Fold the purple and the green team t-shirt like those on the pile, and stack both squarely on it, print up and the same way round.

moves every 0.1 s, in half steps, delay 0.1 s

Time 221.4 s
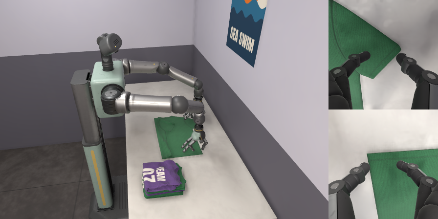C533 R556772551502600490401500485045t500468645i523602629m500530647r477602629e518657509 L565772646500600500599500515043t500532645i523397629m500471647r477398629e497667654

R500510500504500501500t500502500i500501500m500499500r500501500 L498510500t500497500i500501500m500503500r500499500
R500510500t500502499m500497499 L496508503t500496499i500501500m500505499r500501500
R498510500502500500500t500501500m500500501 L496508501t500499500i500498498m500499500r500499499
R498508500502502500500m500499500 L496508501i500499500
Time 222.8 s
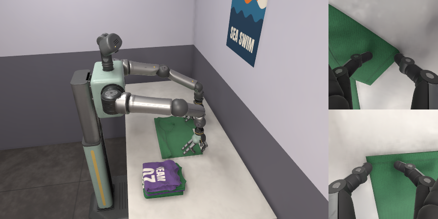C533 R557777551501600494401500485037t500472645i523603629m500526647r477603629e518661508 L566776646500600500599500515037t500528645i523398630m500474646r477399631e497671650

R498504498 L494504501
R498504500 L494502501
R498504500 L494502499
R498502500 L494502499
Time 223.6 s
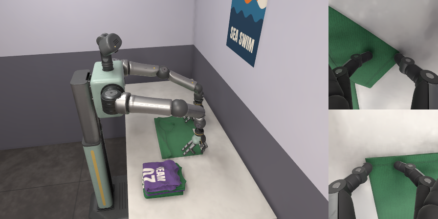C533 R557778551501600494401500485036t500472645i523603629m500526646r477603629e518662509 L566778646500600500599500515037t500528645i523398630m500474646r477399631e497673649

R498504498m500501501
Rt500501500m500500501 L494502499t500499500m500501501r500498498
R496504499 L492502499m500501500
R494504499t500504499i500498502m500494499r500498501 L490504499t500495499i500501501m500506499r500499499
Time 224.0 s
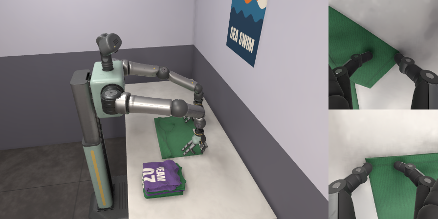C533 R557778551501600494401500485036t500472645i523603629m500526646r477603629e518662509 L566779646500600500599500515036t500528645i523398630m500474646r477400631e497674648

R492504499t500508498i500494505m500490498r500495504 L490504499t500492498i500504504m500510497r500502502
R492502499t500509498m500488497r500494505 L490502499t500491498i500508506m500511497r500505504
R492502499t500508498i500494505r500494505 L488502500t500492498i500508506m500510498r500507505
R491502497t500507499i500494505m500493499r500494505 L488500500t500494499i500506505m500507499r500507505
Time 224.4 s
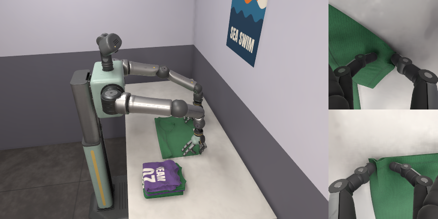C533 R556779551501600494401500485020t500478643i523598633m500516644r477598633e518662508 L565779646500600500599500515020t500522643i523403634m500484643r477403634e497673650

R491500497t500506499i500494505m500495499r500494505 L488500500t500495499i500507504m500505499r500507505
R492500499t500505500i500493505m500495500r500493505 L488502498t500495500i500507504m500504500r500507504
R492502499t500504500m500496500r500493504 L488502500t500495500i500507504m500504500r500507504
R492502499t500504500m500496500r500495503 L488500500i500507504
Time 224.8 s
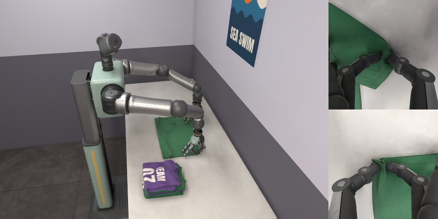C533 R555779551501600494401501485008t500484642i523591639m500510643r477591638e518662507 L564779646501600500599499515008t500516642i523412640m500490643r477412640e497672653

R490502498t500504500i500496502m500496499r500495503 L488502500t500496500i500507504m500504499r500506503
R490504498t500504500i500496503m500496499r500493504 L490504500t500496500i500507504m500504499r500506503
Rt500504500i500495503m500496499r500494503 Li500506503
R496504499500500502500t500504500m500496499 L492502499t500497500m500503500r500504502
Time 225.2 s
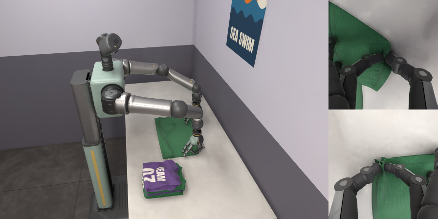C533 R553779551502600494401501485002t500488642i523587641m500507643r477584642e518662506 L563779646501600500599499515001t500512642i523418643m500493643r477418643e496671655

Ri500500499r500496502 Lm500504499r500504502
Rt500504499i500500499m500495499r500496502 L496504501t500496500i500503501r500503501
R496504499t500504499i500498501r500496502 Lt500496499m500505498
Ri500495503m500494498
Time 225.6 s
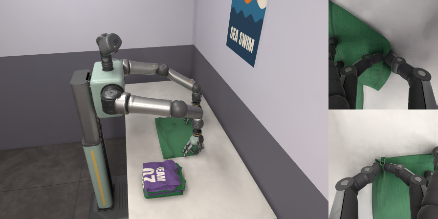C533 R553779551501600495401500486002t500488643i523584642m500508644r477581644e518662506 L562779646500600500599500515001t500511643i523421644m500493643r477421645e496671655

Rt500505499i500494503 Lt500496499
Ri500497501r500497501
Rm500494498
Ri500498500 L494500501m500506498
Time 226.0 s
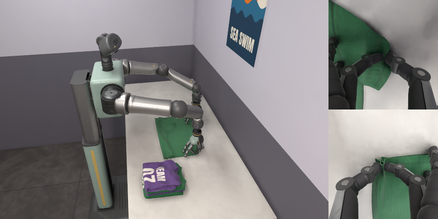C533 R553779551501600495401500486001t500488643i523579645m500508644r477580644e518662506 L562779646500600500599500515001t500511643i523421644m500493643r477421645e496671655

R496502499m500493498 L494496501
R496500499 L492488499
R496498499t500506498 L490480500t500495499
R496496499 L488474500
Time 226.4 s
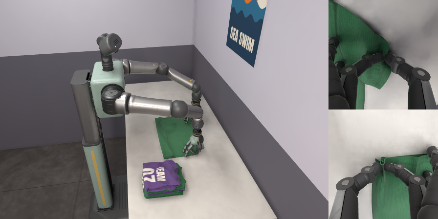C533 R553779551501600495401500485001t500488643i523577645m500507644r477579644e518662506 L562778646500600500599500515001t500511643i523422645m500493644r477422645e496670657

R496494499m500492497 L486470498m500507498
R496492499 L479468497t500495498
R496490499 L475466498
R494488499 L471466496t500494498m500508497
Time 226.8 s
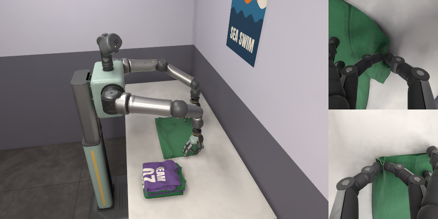C533 R553778551501600495401500485001t500488644i523577645m500507644r477578645e518661505 L558771645501600500599499515000t500511644i523422645m500493644r477422645e495665663

R492490499t500507498 L469466495
R492492499 L467470495
R492490499 L467472497
R492490499 L465472495m500509497
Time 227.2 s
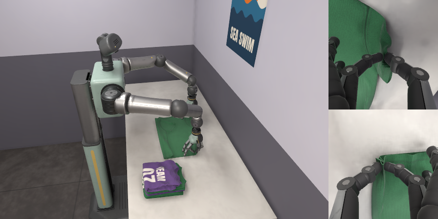C533 R552776550501600495401500486001t500489644i523577645m500508645r477578645e518660504 L552765644501600500599499515000t500511644i523422645m500493645r477422645e492659671

R492492499t500507497m500491496 L465470495t500493497
R491492497 L463472493
R491492497 L461476494
R490494498 L463478493m500509496
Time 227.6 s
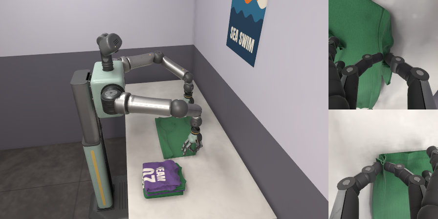C533 R550774550501600495401500485001t500489644i523577645m500508645r477578645e517659503 L545759643501600500599499515000t500511644i523422645m500493645r477422645e488655678

R488494498 L461480494
R490494498 L461486496
R490494500 L461492494
R490496498 L459498494500500502500
